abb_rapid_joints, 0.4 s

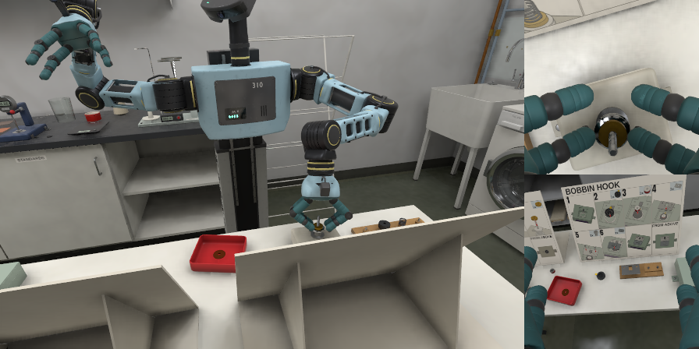R joints 97 120 -33 129 -66 81 -62, 316 -404 445, 86 1 -51, -7 -99 -14, 112, tips 19 -66 131, 19 66 131, -19 66 131, -19 -66 131. L joints 75 30 -78 95 -118 79 -46, 556 66 68, 35 -12 -93, -33 -94 0, 24, tips 19 20 109, 19 -19 109, -19 -20 109, -19 20 109. Torso joints 675. Base. Camera 1021 -173 485, -87 20 -46, 25 97 -4
T_ROB_R: MoveAbsJ [96.6,119.8,-33.2,128.7,-66.2,81.3,-61.8], vmax, fine, tool0;
T_ROB_R: g_MoveTo 111.7;
T_ROB_R: Set_thumb [18.6,-65.8,131.2];
T_ROB_R: Set_index [18.6,65.7,131.2];
T_ROB_R: Set_middle [-18.6,65.7,131.2];
T_ROB_R: Set_ring [-18.6,-65.7,131.2];
T_ROB_L: MoveAbsJ [74.9,30.2,-78.2,94.6,-117.6,79.3,-46.1], vmax, fine, tool0;
T_ROB_L: g_MoveTo 23.6;
T_ROB_L: Set_thumb [18.6,20.3,109.0];
T_ROB_L: Set_index [18.6,-19.5,108.7];
T_ROB_L: Set_middle [-18.6,-19.9,109.0];
T_ROB_L: Set_ring [-18.6,20.2,108.9];
Set_torso [675.0];
Set_base [0.0,0.0,0.0];

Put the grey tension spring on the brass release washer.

T_ROB_L: MoveAbsJ [75.5,30.0,-77.8,94.7,-117.0,80.0,-46.2], vmax, fine, tool0;
T_ROB_L: g_MoveTo 25.8;
T_ROB_L: Set_thumb [18.6,20.4,108.5];
T_ROB_L: Set_index [18.6,-21.4,108.8];
T_ROB_L: Set_middle [-18.6,-21.3,109.4];
T_ROB_L: Set_ring [-18.6,20.8,109.2];
Set_base [-0.1,0.0,0.0];
